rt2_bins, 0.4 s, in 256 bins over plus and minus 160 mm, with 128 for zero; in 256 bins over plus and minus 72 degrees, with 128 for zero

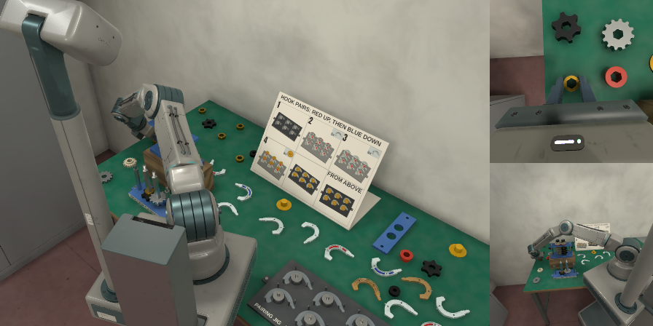R 643 415 838, 46 -19 -87, -39 -92 -1, 29. Base. Camera -633 -353 1971, 72 23 -66, 30 -95 -1

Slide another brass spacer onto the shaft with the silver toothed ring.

0 124 129 147 128 128 128 255 128 128 128
